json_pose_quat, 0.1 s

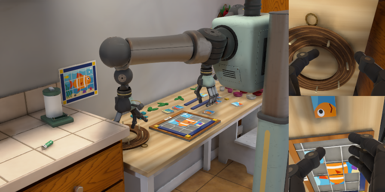R 373 -130 814, 0 1 -100, -100 -10 0, 39, tips 0 -29 145, 23 28 147, 0 28 146, -23 28 147. L 380 385 821, 1 -2 -100, -11 99 -2, 60, tips 0 39 145, 23 -101 131, 0 -38 147, -23 -102 129. Base. Camera -686 1192 1410, 72 -62 -32, -66 -75 -3
{"right": {"position": [0.373, -0.130, 0.814], "rotation": [0.003, -0.741, 0.672, 0.001], "gripper": 0.039, "thumb": [0.000, -0.029, 0.145], "index": [0.023, 0.028, 0.147], "middle": [0.000, 0.028, 0.146], "ring": [-0.023, 0.028, 0.147]}, "left": {"position": [0.380, 0.385, 0.821], "rotation": [0.004, -0.058, 0.998, -0.008], "gripper": 0.060, "thumb": [0.000, 0.039, 0.145], "index": [0.023, -0.101, 0.131], "middle": [0.000, -0.038, 0.147], "ring": [-0.023, -0.102, 0.129]}, "base": [0.000, 0.000, 0.000]}

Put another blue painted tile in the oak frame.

{"right": {"position": [0.393, -0.176, 0.814], "rotation": [0.004, -0.735, 0.678, -0.003], "gripper": 0.040}, "left": {"thumb": [0.000, 0.040, 0.145], "index": [0.023, -0.103, 0.128]}}
